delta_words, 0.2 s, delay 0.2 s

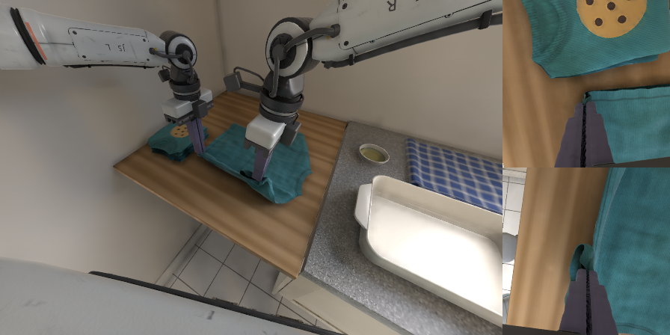R 18 317 259, -15 99 0, 47 7 88, 2. L -164 359 396, -4 100 -7, 49 8 87, 2. Base. Head 12 49. Camera 403, 0 75 66, 100 0 0

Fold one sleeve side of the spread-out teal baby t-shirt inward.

R right 19 up 9 away 34 tipnear 3 ccw 1 tipleft 1 open 1 L right 6 up 2 away 12 tipnear 3 tipleft 1 open 1 B500500500
